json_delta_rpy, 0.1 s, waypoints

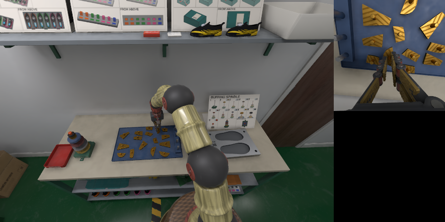R 699 42 86, 0 0 -100, 9 100 0, 10. Base. Camera 59 169 950, 67 -21 -72, -30 -95 0

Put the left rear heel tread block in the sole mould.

{"arm": {"position": {"x": -5.8, "y": -20.7, "z": 22.9}, "rotation": {"roll": 0.1, "pitch": 0.2, "yaw": -6.3}, "grip": 0.05}, "base": {"forward": 0.6, "left": 0.3, "turn_left": 0.0}}
